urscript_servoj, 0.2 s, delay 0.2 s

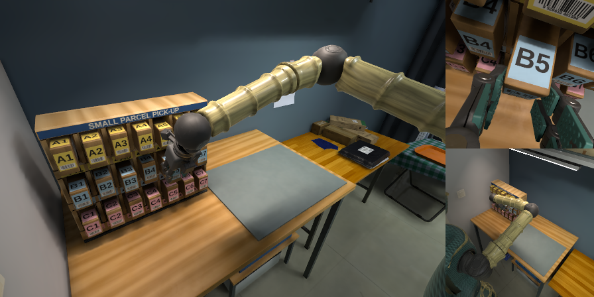R joints 104 16 72 95 -111 -78 100, 840 75 227, 52 -15 -84, -28 -96 0, 42. Torso joints 700. Base. Camera 393 433 649, 51 -69 -51, -79 -61 4
servoj([1.8106, 0.2786, 1.2554, 1.6595, -1.9409, -1.3680, 1.7416])
rq_move(159)
set_torso([0.700])
set_base([0.000, 0.000, 0.0000])

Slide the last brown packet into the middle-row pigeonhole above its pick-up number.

servoj([1.7920, 0.2763, 1.2502, 1.5675, -1.9478, -1.3283, 1.6667])
rq_move(168)
set_base([0.000, 0.000, -0.0001])
